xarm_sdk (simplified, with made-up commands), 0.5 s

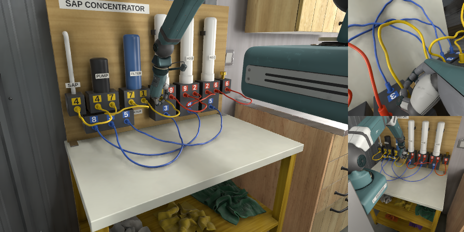R 722 26 148, 44 -54 -72, -12 76 -64, 0, tips 19 36 106, 19 52 108, 7 45 63. Camera -136 478 404, 82 -48 -32, -51 -86 1
arm.set_servo_cartesian([721.6, 25.7, 148.4, -138.2, 15.5, -157.4])
arm.set_gripper_position(0)
arm.move_thumb(19.2, 35.8, 106.5)
arm.move_index(19.4, 51.8, 107.9)
arm.move_middle(6.6, 45.0, 63.0)

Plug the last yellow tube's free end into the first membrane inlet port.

arm.set_servo_cartesian([716.9, 29.9, 154.6, -138.3, 15.5, -157.0])
arm.set_gripper_position(239)
arm.move_thumb(14.1, 13.9, 114.8)
arm.move_index(15.3, 83.0, 116.2)
arm.move_middle(6.6, 43.9, 73.3)
